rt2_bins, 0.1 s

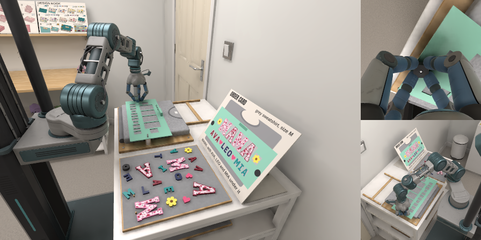R 369 292 67, 0 0 -100, -24 -97 0, 20, tips 0 -19 157, 19 0 157, 0 20 157, -19 0 157. Base. Camera 307 -775 507, 26 83 -49, 96 -28 2

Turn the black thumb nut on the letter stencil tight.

0 128 128 128 128 128 128 247 128 126 129 132 128 130 128 131 130 125 128 130 128 128 128
